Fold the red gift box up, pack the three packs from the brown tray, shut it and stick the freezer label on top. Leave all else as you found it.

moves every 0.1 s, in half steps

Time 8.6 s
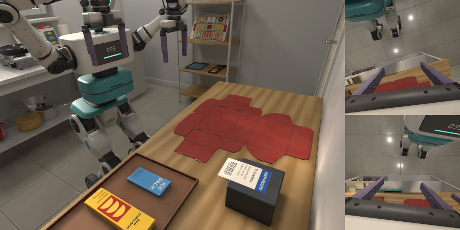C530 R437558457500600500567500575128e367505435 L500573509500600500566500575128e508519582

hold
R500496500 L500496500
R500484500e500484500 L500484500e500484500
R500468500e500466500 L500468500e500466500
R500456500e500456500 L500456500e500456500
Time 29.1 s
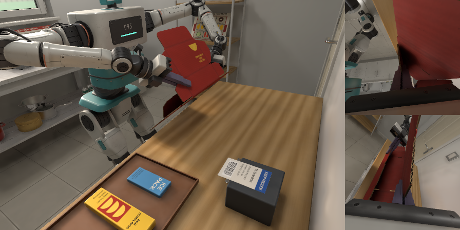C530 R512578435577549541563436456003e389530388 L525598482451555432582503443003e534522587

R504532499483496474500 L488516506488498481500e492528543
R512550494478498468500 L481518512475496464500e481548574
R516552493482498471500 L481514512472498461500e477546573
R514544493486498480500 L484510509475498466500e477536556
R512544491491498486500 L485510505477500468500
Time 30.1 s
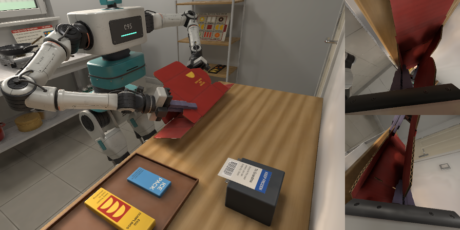C530 R517601432588531536541413474003e387562392 L518606486483546413569442456003e524540612

R505526497508500512500 L501506496501500504500
R507522495512500521500 L503504495506500512500
R513520495523500536500 L506506493508500518500
R516522491532500548500 L510508494513500524500
R521518488536500557500 L512506492517500526500
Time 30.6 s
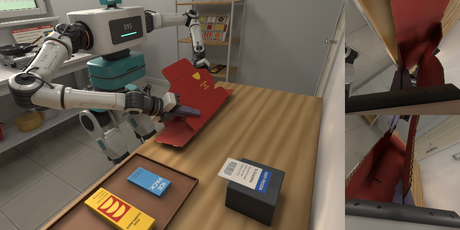C530 R520607430578545543561431460003e396558390 L519608485478550416575453452003e527538607

R522514486538500560500 L512506491518500529500
R524510485537500562500e595476507 L514508491518500531500
R524508485536502559500e605478516 L514508491520500531500
R524506487533502555500 L514506491520500529500
R521506488529502546500 L512506492519500525500
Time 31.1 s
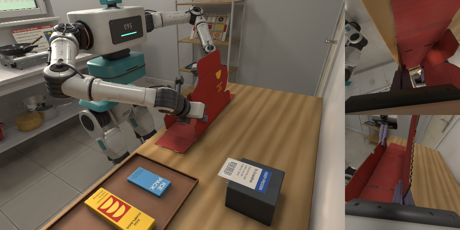C530 R526610426547562563584490447003e422553394 L523610483462554425583484447003e533534596

R516504491519502533500 L510504494514500518500
R509502496510500519500 L505504497510500510500
R504500499504500509500
L500502500
L500502500502500498500
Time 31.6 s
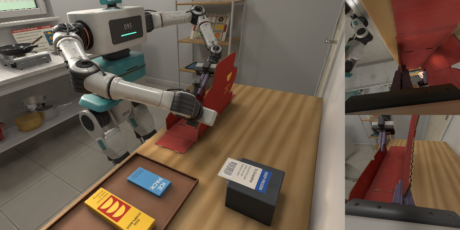C530 R529611424536562569584511447003e434553399 L524610482457555428584496446003e534533591

hold
L500502500504500499532
hold
hold
hold
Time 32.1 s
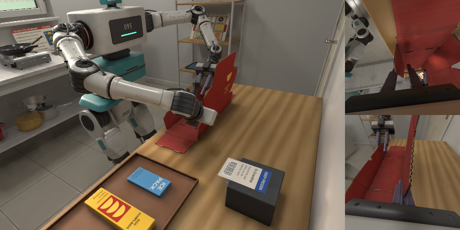C530 R529611424536563569584510446003e434553399 L524611482457556429584496446035e534533591

hold
R500500500 L500500500500500500500
L502500502
L511498517e493504521
L522496538e488510536
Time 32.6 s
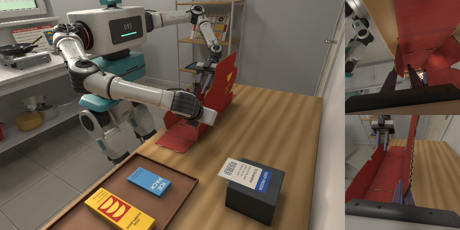C530 R529611424537563569584510446003e434553399 L526610484457556429584496446035e534533592

L540492569e480510553
L553490590500500500465e470512567
L565490593501502496500e473510557
L573494574502504492500
L586504518504508481500
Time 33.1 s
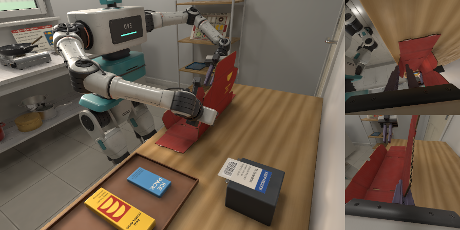C530 R529611424536563569584510446003e434553399 L543608505459558430583493445011e528535605

L598516465505510468500
L603518437507512463500
L601520433507512463500
L593520427507512461500
L576522419507510463500e518496402
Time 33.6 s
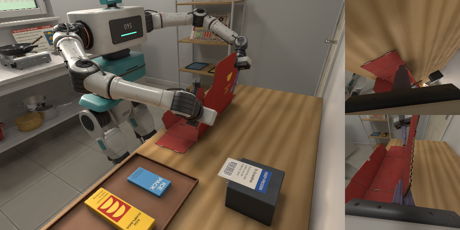C530 R529611424536563569584510446003e434553399 L568613489473574438570471435000e537536583

L530522406507508469500
L484524408506506473500
L454518449502508474500
L442508495496510474500
L432500517491514475500
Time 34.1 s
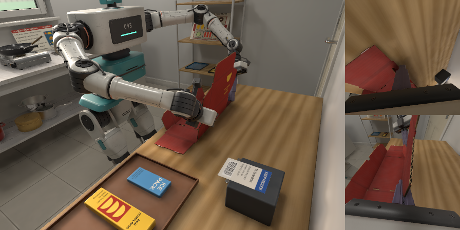C530 R528611424536563569584510446003e434553399 L562617476487579440555456429000e538531574

L428502518489516475500
L429504496490520473500e492484533
L433504470490522471500e498490498
L453500444490522471500e504498472
L472500434491522475500e507500450
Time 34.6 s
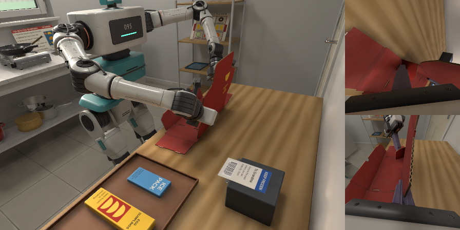C530 R528611424536563569584511447003e434553400 L547617470497576435527438427000e537526578

L490502444495518485500
L502502464498510491500
L505496497500504498500
L505488532502502502500
L509478570504500509500
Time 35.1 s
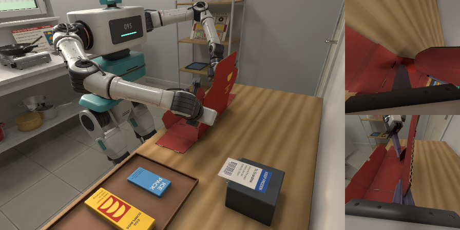C530 R529611424537563569584510446003e434553399 L547616469495576435520437425000e537527575

L512470591507498516540
L520464583508490528540
L529462562507482543540
L532464538504476552540
L534468520504474554528
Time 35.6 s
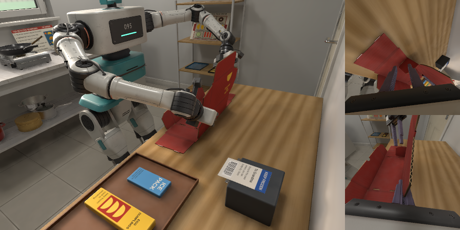C530 R529611424536563569584511446003e434553399 L554606486478574437550453428045e534531591

L537468510504474552500
L535468510504474552500
L534470512504474552500
L536470506503474552500
L531478474500480545500
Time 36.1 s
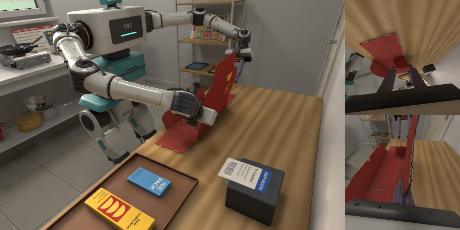C530 R529611424536563569584510446003e434553399 L564598488460561431581489443045e536535584

L518486440497486540500
L487496415493492539500
L459504411490496537500
L449518419493498523500
L452528430496500509500
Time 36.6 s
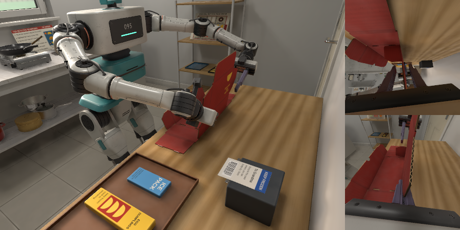C530 R529611424536563569584511446003e434553399 L557599466448543426584510446045e538546563

L465526447
L477520466500500500460
L489510485500498500460
L497504497500498500460
L502500500
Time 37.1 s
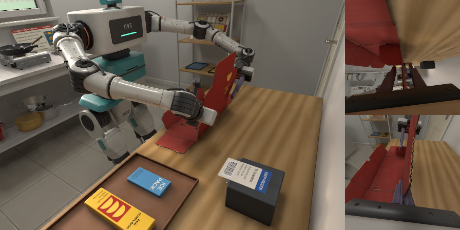C530 R529611424536563569584510446003e434553399 L553603460448542426584511447039e537549560

hold
L500500500500502500472
hold
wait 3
R500500500500500500532
hold
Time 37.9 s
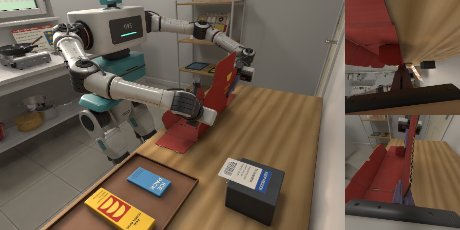C530 R529611424536563569584511446003e434553399 L553603460447542426584511446003e537549559

hold
hold
hold
hold
R494498490
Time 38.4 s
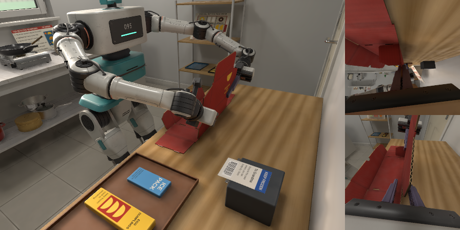C530 R529611424536563569584511447035e434553399 L553603460447542426584511446003e537549559

R485496474
R470494450
R454490424
R447490408497498497466
R453494407491496494500
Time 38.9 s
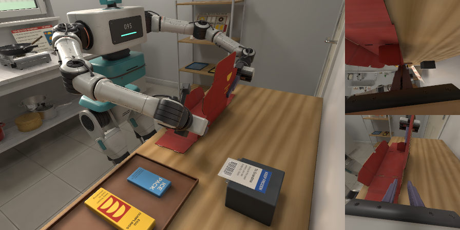C530 R518609406537563568584508447035e429552397 L553603460447542426584511446003e537549559

R475506429478492487500
R507520461462484477500
R530528486453480471500
R539532501450480468500
R535530525454482475500e472488487
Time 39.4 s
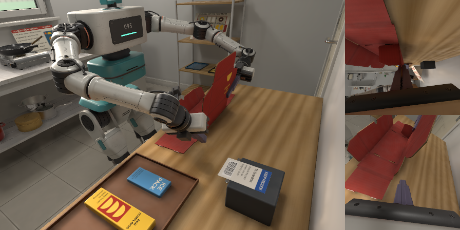C530 R522615399544576548589470465000e424551394 L553603460447542426584511446003e537549559

R533524561464486486500 Le500492498
R512516573472488489500
R474508560477484484500
R449500546478476479500
R448500550475470476500
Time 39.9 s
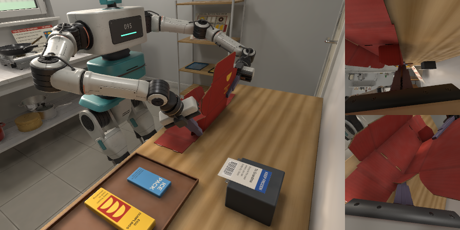C530 R519618415550579536586450491000e414547390 L552603460446542427583511445003e537548558

R469498556471466473500
R491498566467464472500 L505498497498496500500
R518500564465462472500
R543502555467460474500
R549502536473466482500
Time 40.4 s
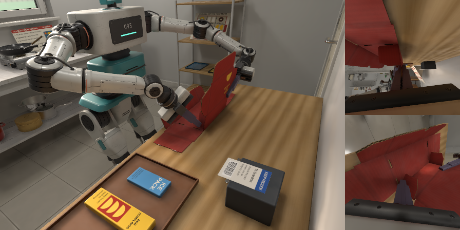C530 R522618430559575531566434536000e411547389 L553603460447543427584511446003e537548558

R542502522482476490500 L500500498
R522490511
R500474508503508505500
R479450512513524513540e491464494
R461424520522538521540e480444489
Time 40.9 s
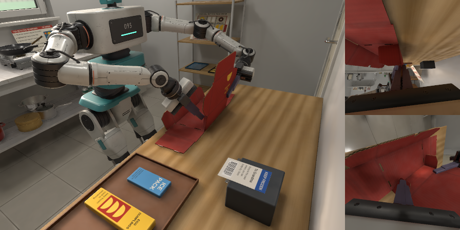C530 R523610433557577529570436532000e415544390 L553602460448542426584511447003e537548559

R451416524526548529540e479444491
R449428525529552535540
R449452525532552540540
R449482527533550542540
R449500527531550544540
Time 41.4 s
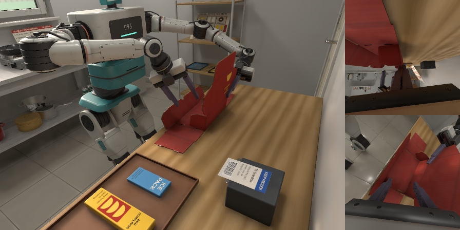C530 R509597440541587527591464478086e413533389 L553603460447542426584511446003e537548559

R449504525531550546534
R459514526528544541500
R475532527520532529500
R492548527512520517500
R507554524e523518505
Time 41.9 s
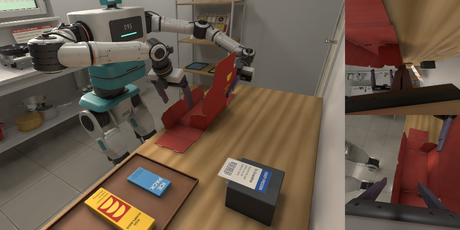C530 R502605447526591534584496446110e417534390 L553603460447542426584511446003e537548559

R512550519502502502500e525514508
R511536513 L500500500
R506520508500500500460
R502506502500500498460
R500502500500500498460
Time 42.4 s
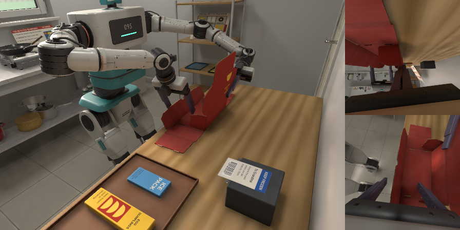C530 R504611450526590534584497446097e421537392 L553602460447542426584511446003e537548559

R500500500500500500460
R500500500500500500460
R500500500500500500460
R500500500500500500460
R500500500500500500460
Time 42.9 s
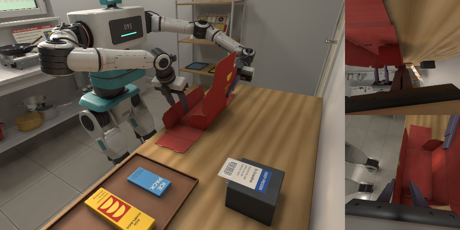C530 R503611450526590534584497446040e421537391 L553603460448542426584510447003e537548559

R500500498498500500460
R500500498500500500470
hold
R502500500500500500500
hold
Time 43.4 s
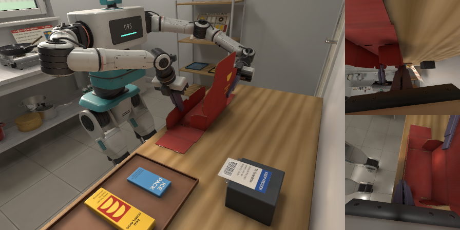C530 R504611450526590534584497446003e421537392 L553603460448542426584510447003e537548559

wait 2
L500500500500500500540
L500500500500500500540
L500500500500500500540
L500500500500500500540
L500500500500500500520
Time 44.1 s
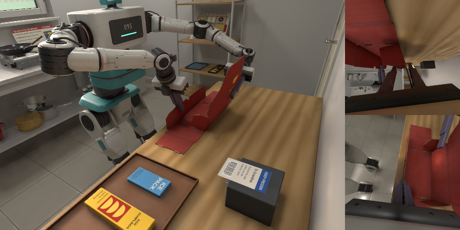C530 R504611450526591534584496446003e422537392 L553603460448542426584510447043e537548559

hold
hold
hold
L506496510
L515486524
L534476547501500496500
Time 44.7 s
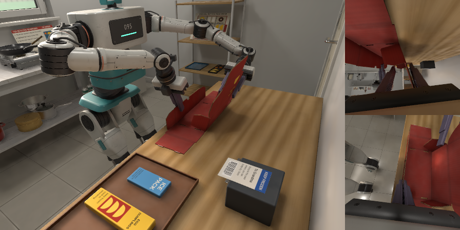C530 R504611450526591534584496446003e422537392 L554601462448542426584510447050e537547560

L551468573502500490500
L554478594507502477460
L540496605513506460460
L502516601512510456460
L453532590508516463460
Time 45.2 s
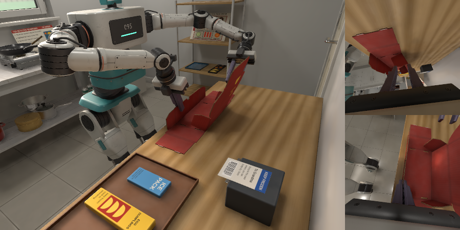C530 R504611450526591534584496446003e422537392 L563598487458560431582492444025e537536580

L421542578507522469475e473474599
L411544574507524471500e470478586
L408544571506526473500e465486580
L405544566506526475500e466496570
L409544530506522475500e479494538
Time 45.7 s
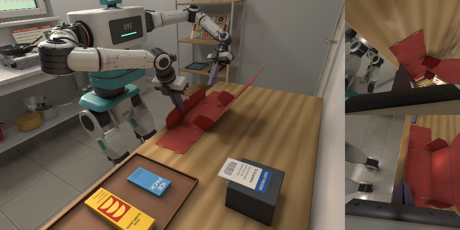C530 R504611450526591534584496446003e422537392 L540610507464574443564475427000e528532605

L420542474507518479500e507498487
L448532439509514486500e529498445
L490522434510508494500e535502426
L528510441506500499500e529500429
R500502500 L547504449505494505500
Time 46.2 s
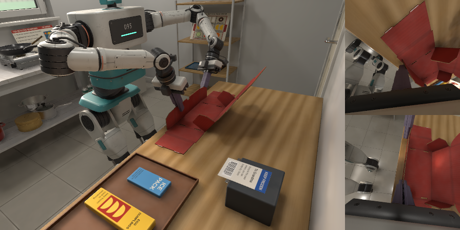C530 R504611449526591533584496445003e421537391 L532618495468582452553474420000e534531593

L540502443505492507500
L519502433506490508500
L489500432506488508500
L460498442505488507500
L451500462503490507500
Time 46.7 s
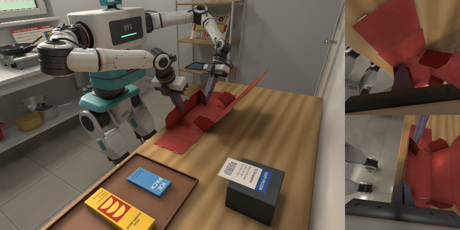C530 R504611450526591533584496445003e421537391 L533618479466582454562483423000e538531576

L457500480501492504500
L475492492502494502500
L495476495504494501500
L513452497506490499540
L525424498509486498500
